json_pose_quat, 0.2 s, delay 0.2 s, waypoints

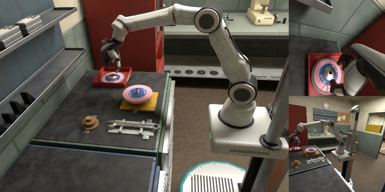R 742 -187 73, -6 7 -100, 78 -61 -9, 38, tips 21 25 168, 22 108 169, 9 62 106, -14 57 94, -30 56 84. Base. Camera 339 896 667, 16 -80 -57, -98 -16 -5
{"arm": {"position": [0.742, -0.187, 0.073], "rotation": [0.044, -0.898, -0.437, 0.013], "gripper": 0.038, "thumb": [0.021, 0.025, 0.168], "index": [0.022, 0.108, 0.169], "middle": [0.009, 0.062, 0.106], "ring": [-0.014, 0.057, 0.094], "little": [-0.030, 0.056, 0.084]}, "base": [0.000, 0.000, 0.000]}

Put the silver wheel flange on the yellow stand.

{"arm": {"position": [0.742, -0.185, 0.054], "rotation": [0.038, -0.896, -0.441, 0.015], "gripper": 0.039, "thumb": [0.022, 0.025, 0.167], "middle": [0.009, 0.063, 0.105], "ring": [-0.013, 0.057, 0.094], "little": [-0.030, 0.056, 0.085]}}
